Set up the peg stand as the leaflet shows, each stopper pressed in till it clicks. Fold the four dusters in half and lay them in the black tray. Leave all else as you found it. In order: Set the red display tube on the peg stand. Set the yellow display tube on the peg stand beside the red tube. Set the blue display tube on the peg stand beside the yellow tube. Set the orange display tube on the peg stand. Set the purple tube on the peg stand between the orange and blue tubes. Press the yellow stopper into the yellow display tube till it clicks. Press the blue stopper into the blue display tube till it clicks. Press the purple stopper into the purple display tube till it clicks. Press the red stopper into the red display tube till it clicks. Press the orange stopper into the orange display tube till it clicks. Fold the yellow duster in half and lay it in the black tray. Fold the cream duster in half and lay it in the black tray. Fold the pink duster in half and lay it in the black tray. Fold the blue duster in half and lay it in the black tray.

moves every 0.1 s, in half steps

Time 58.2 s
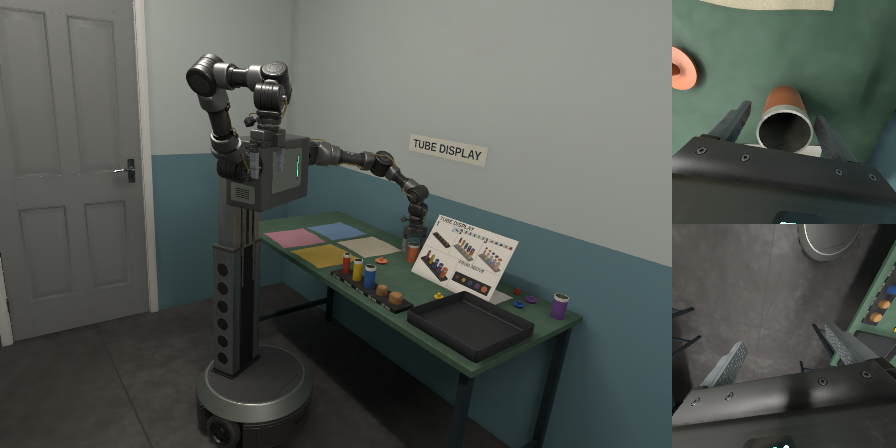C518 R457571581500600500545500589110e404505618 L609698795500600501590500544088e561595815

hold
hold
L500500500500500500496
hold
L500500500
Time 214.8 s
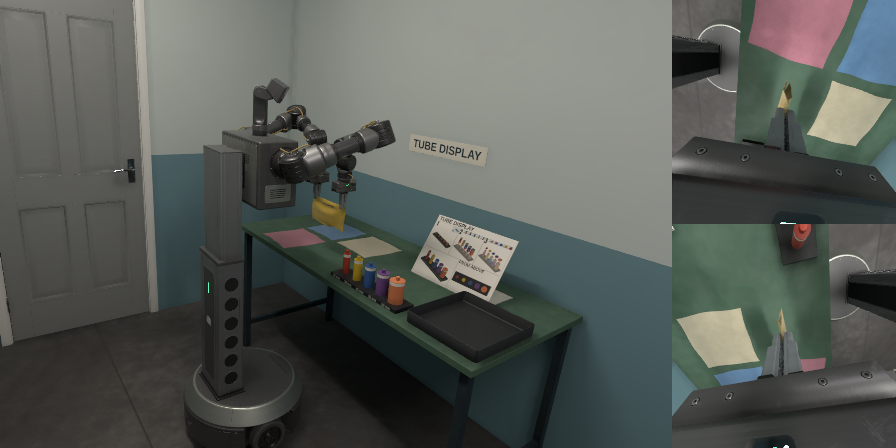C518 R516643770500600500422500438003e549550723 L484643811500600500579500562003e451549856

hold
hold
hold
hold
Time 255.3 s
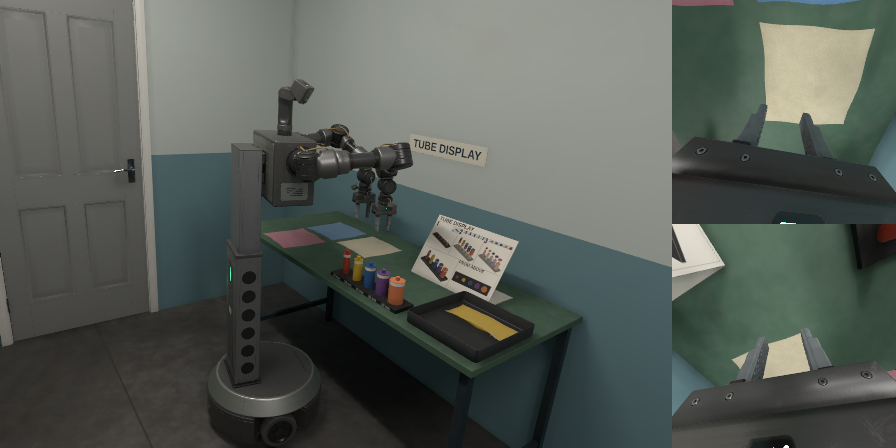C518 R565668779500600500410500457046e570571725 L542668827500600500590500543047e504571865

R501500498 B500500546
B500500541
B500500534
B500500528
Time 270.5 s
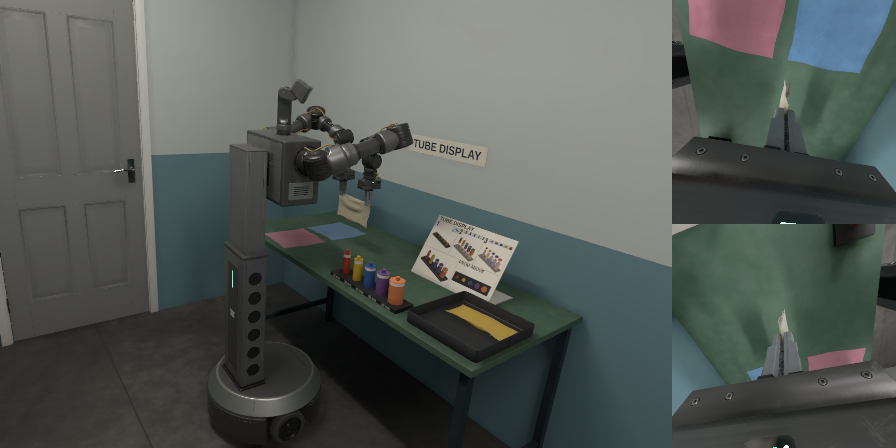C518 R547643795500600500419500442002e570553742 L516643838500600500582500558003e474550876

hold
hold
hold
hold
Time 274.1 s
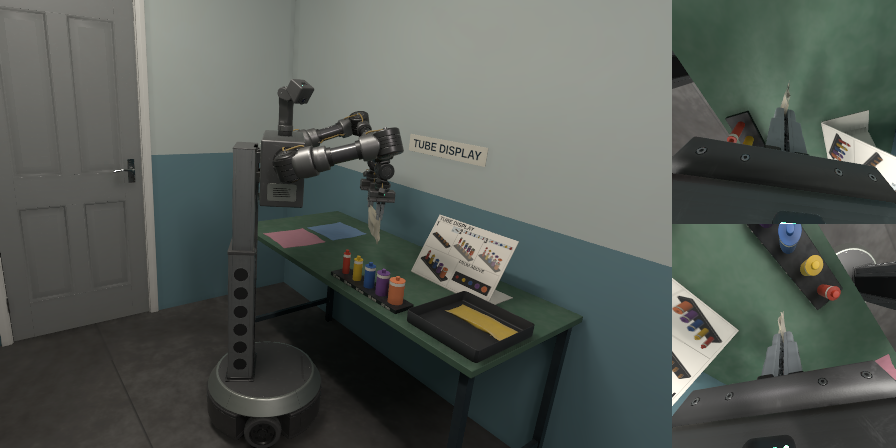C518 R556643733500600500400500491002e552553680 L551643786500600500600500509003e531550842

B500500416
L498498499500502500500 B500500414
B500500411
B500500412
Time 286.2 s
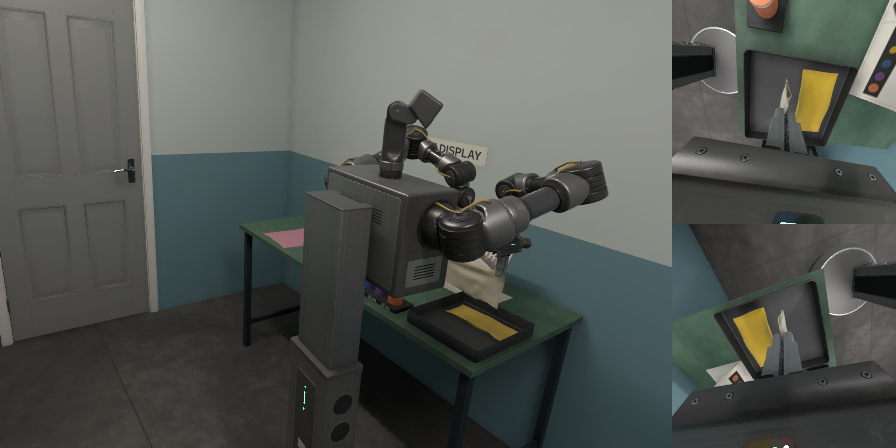C518 R644643600500600500417500445002e665553547 L614643644500600500583500556003e573551683

B500500529
B500500522
R501498498 B500500516
R502498496 L501500498 B500500509
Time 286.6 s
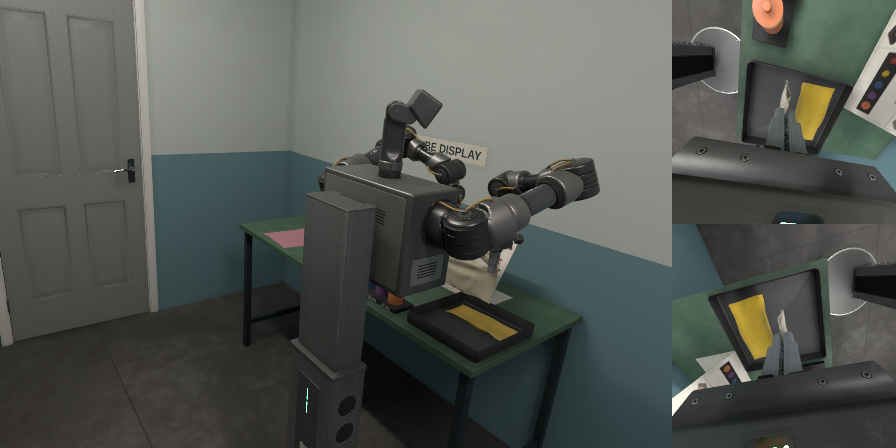C518 R640643608500600500421500439002e665553556 L608643649500600500579500561003e564551685

hold
hold
L501498498
hold
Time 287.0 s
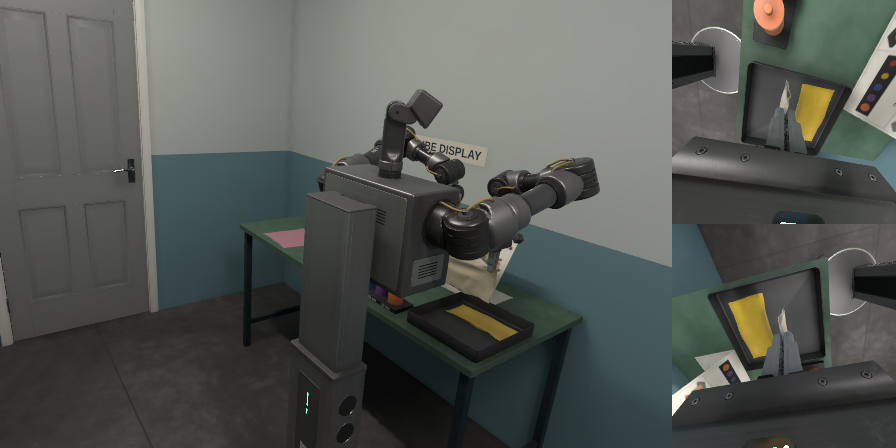C518 R640643608500600500421500439002e666553557 L607643649500600500579500562003e563551685

hold
hold
hold
R504504500 L504504500
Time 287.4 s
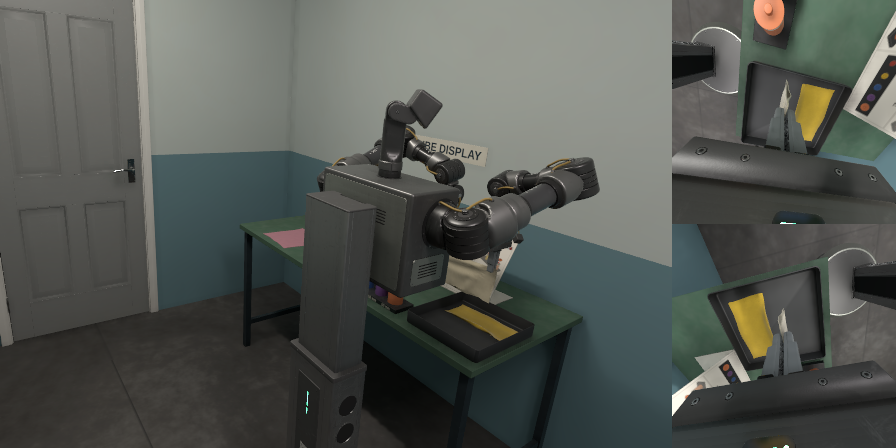C518 R640643608500600500421500439002e666553557 L607643649500600500579500562003e564551685

R508510501 L508510501
R514518503 L514518503
R517524505 L519522508
R524530505 L527530509
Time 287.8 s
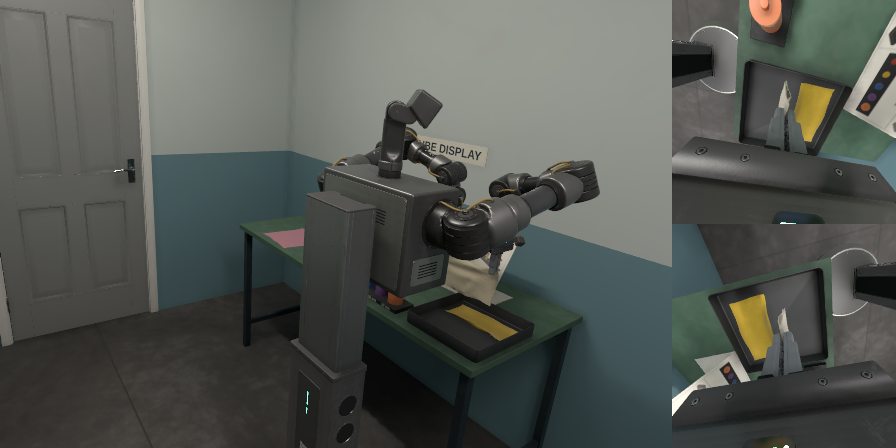C518 R642645609500600500421499439002e666555557 L609645650500600500579500562003e565553685

R529536508 L531536508
R534542507 L535542510500502500500
R537546509 L539546511
R537552509501502498500 L539550511
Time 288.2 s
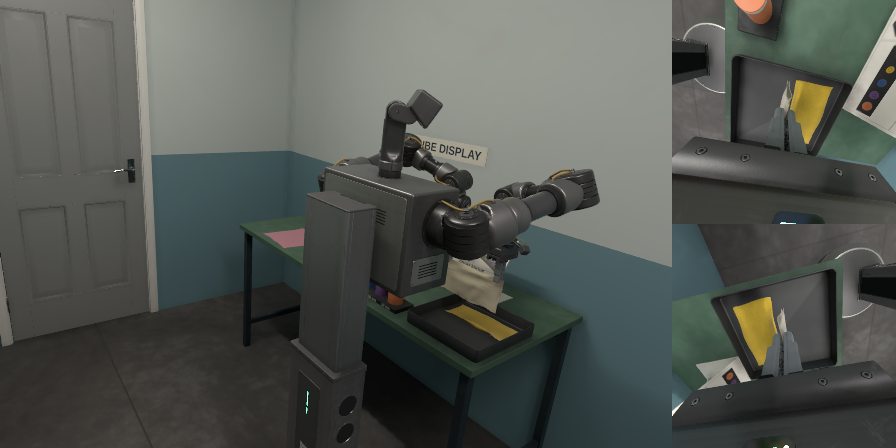C518 R649654610499600500421499439002e668561558 L616654652500600500579500561003e570559683

R535554510 L537552511
R527556507 L529554508
R521556506 L521558506
R512554503e501534509 L513556505e517536490
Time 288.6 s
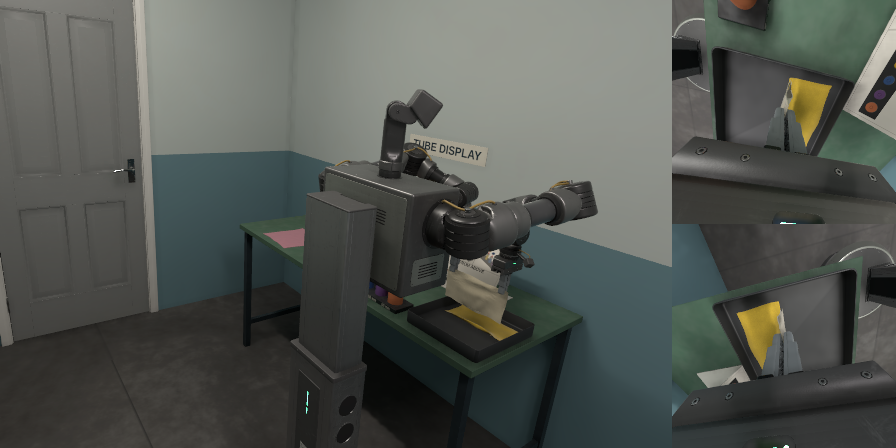C518 R655665612500600500420500439002e669569559 L623665653500600500579500561003e575568680

R506552502e498528510 L507552503
R502546501e499526508 L504546502
R500540500e500530506 L500540500
R500532500 L500534500
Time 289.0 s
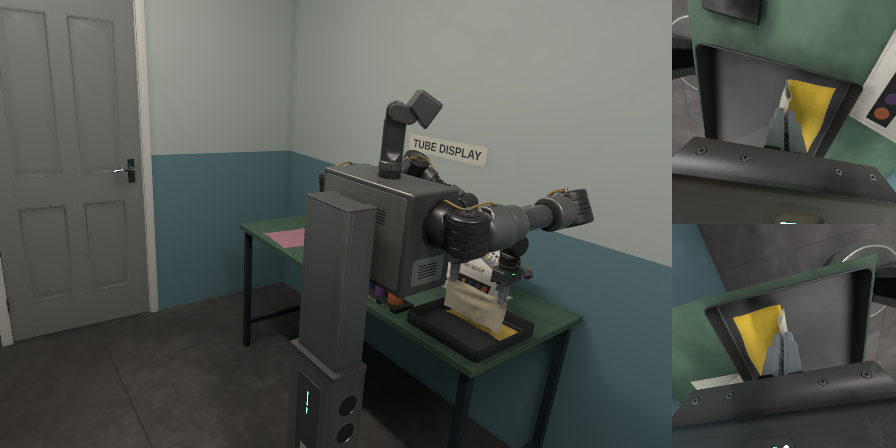C518 R656674612500600500420500439002e668575561 L624674654500600500579500561003e577574679

R500528500 L500528500
R500520500 L500522500
R500514500 L500514500
R500508500 L498508499
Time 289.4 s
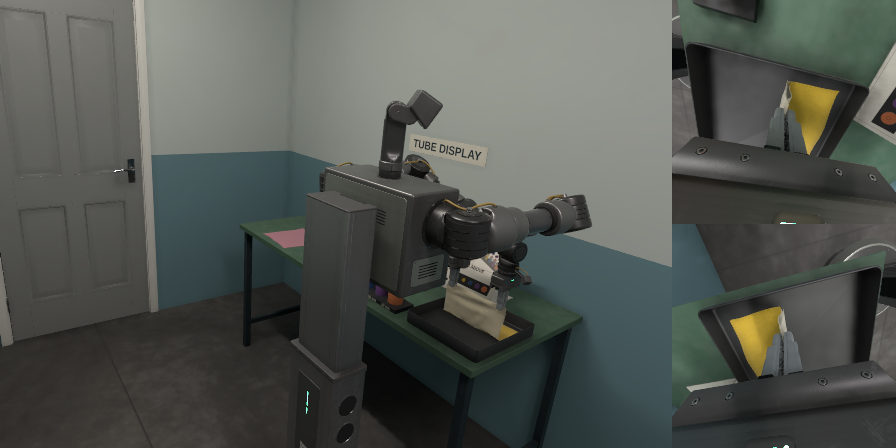C518 R656679612500600500420500439002e668578561 L624679654500600500579500561003e578577679

hold
L500500500
hold
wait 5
R498504499 L498506499500502500500
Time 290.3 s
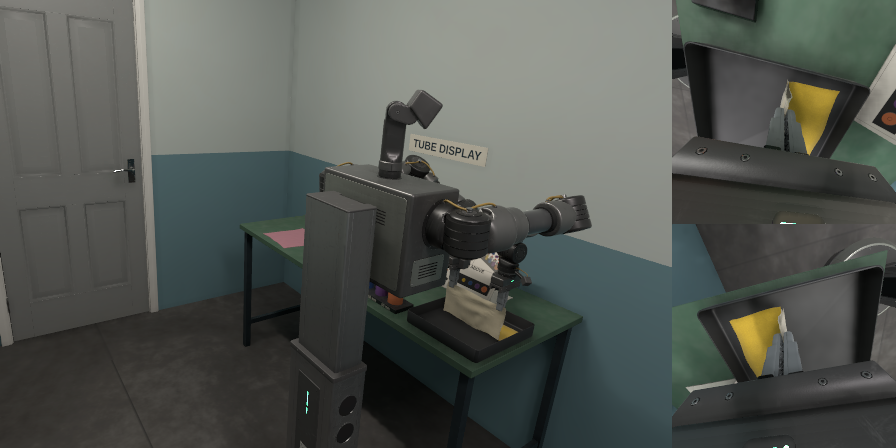C518 R656679612500600500420500439002e668579561 L624679654500600500579500561003e578578679

R497512497 L497512497
R493520495 L493520495
R490524492 L490524494
R487526490 L487524490
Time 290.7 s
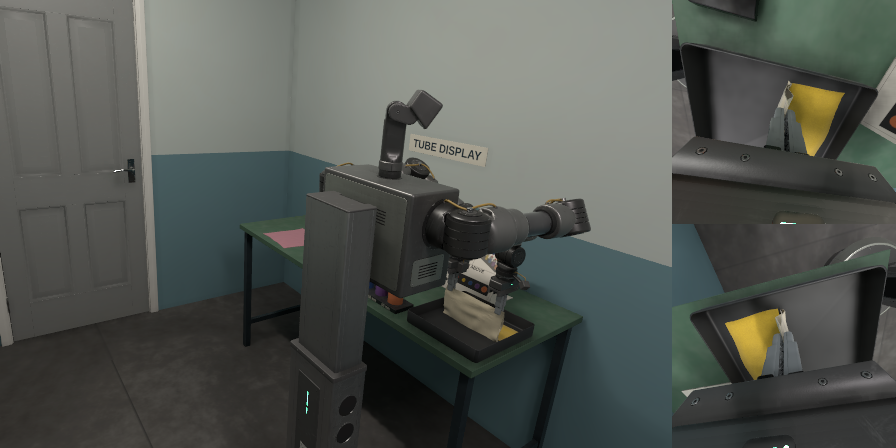C518 R654683611500600500420500439002e668581561 L622683653500600500580500560003e578580679

R484524487 L483522489
R482520486 L482520486
R480518485 L478518485
R478518485 L478518485
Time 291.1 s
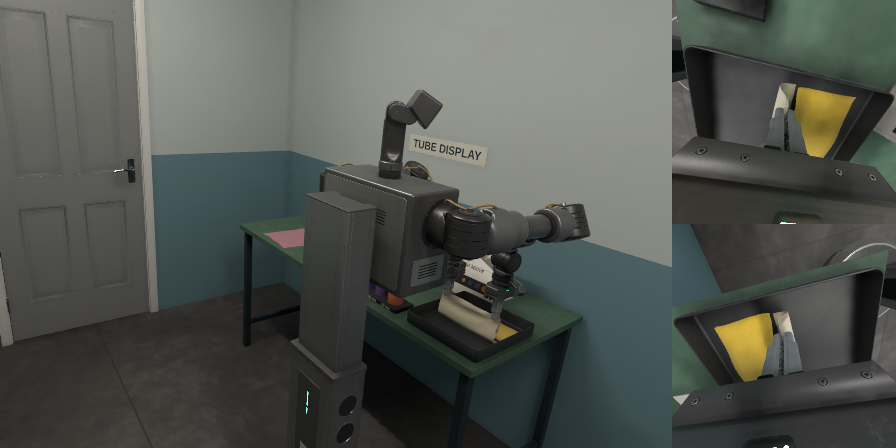C518 R651687609500600500420500439002e669584561 L619687650500600500580500560003e578583679

R479518483 L478518485
R481518483 L480520485
R482520486 L480520485
R482522486 L482522486
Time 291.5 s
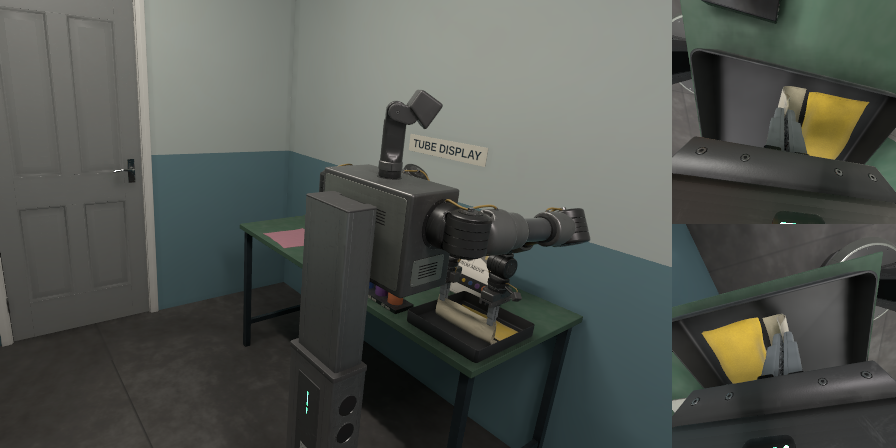C518 R647691606500600500420500439002e669587560 L615691647500600500580500560003e577586680

R482522486e497512501 L482522486
R482522486e497514501 L482522486
R482522486e497516501 L484522487
R482524486e501518498 L482526486
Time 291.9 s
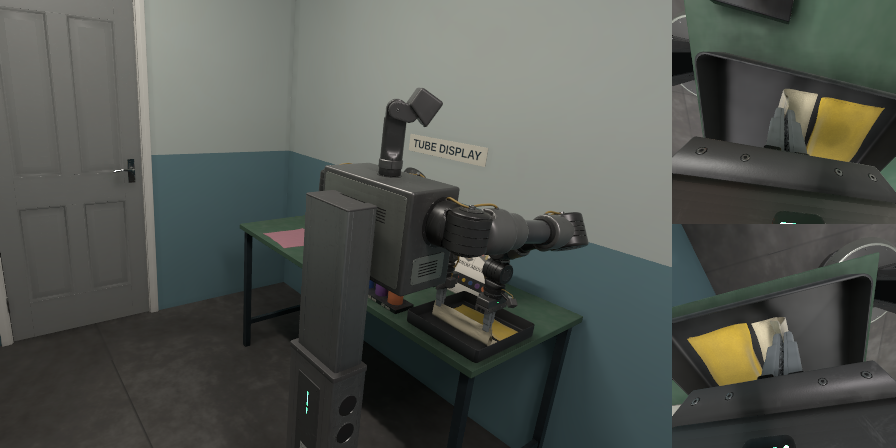C518 R643696603500600500420500439002e669591560 L612696645500600500580500560003e577590680

R484522487 L484522487e501514498
R484524487 L481522488
R484522487 L483520489
R482524486 L482524486
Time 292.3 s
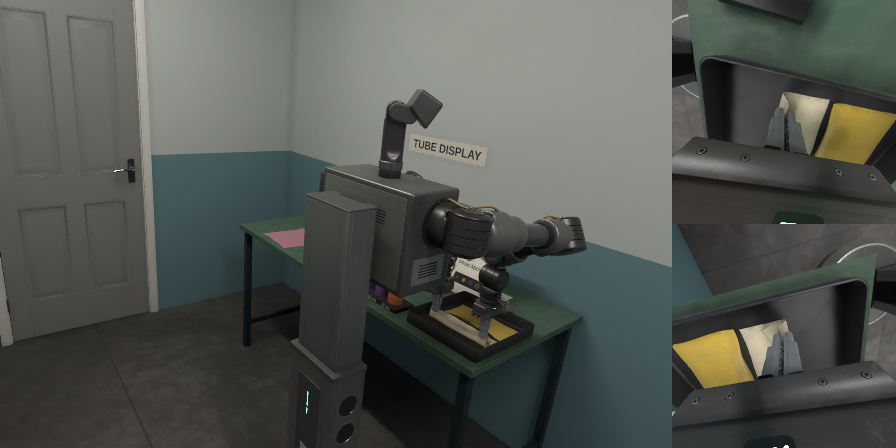C518 R640700600500600500420500439002e668594560 L608700642500600500580500560003e577593679

R482520486 L482522486
R480520485 L482522486
R482520486 L480520485
R480520485 L480520485
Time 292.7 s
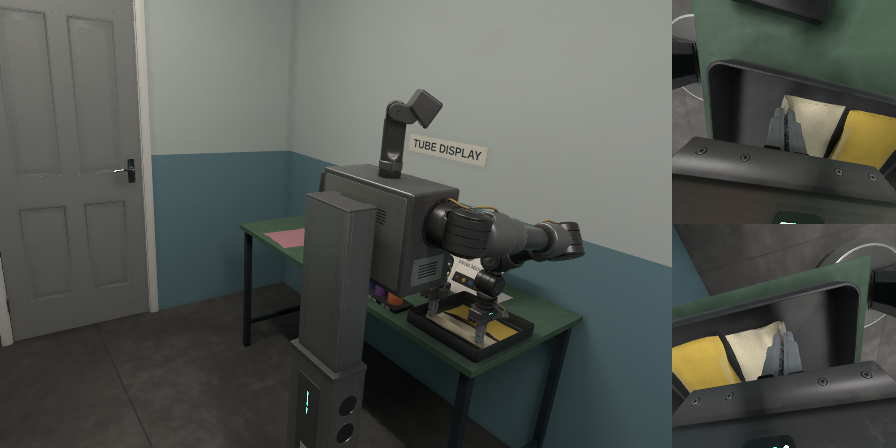C518 R637704598500600500420500439002e668598560 L605704639500600500580500560003e577597679

R480520485 L480518485
R482516486 L482516486
R486514488 L486514488
R489510491 L489510491
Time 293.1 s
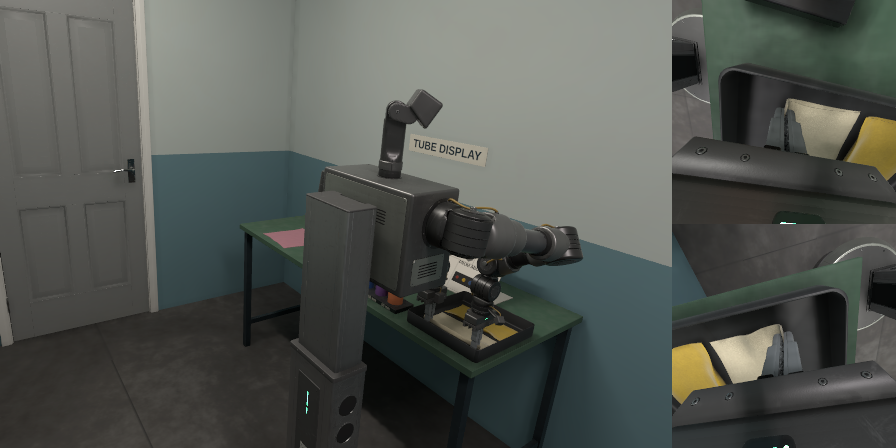C518 R633708595500600500420500439002e667601560 L602708637500600500580500560003e576600678

R492508493 L492508494
hold
hold
hold
R500500500500500500512 L500500500500500500512
